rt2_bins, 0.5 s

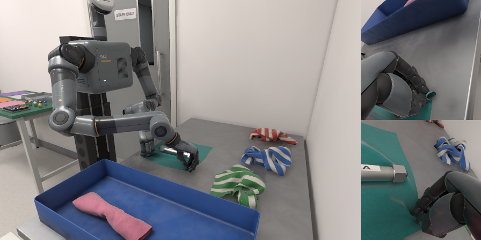R 602 -118 816, 2 2 -100, 70 71 2, 0, tips 17 47 120, 24 55 124, 6 56 124, -13 50 121. L 386 -117 815, 5 2 -100, -71 71 -2, 0, tips 15 -45 121, 24 -56 123, 6 -57 124, -13 -53 121. Base. Camera 920 -754 1260, -45 83 -32, 88 48 0

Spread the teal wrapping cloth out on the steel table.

0 129 136 151 117 128 128 255 128 129 128 128 128 128 128 127 127 128 128 128 127 136 151 118 129 128 255 128 128 128 128 128 128 128 128 128 128 128 128 128 128 128
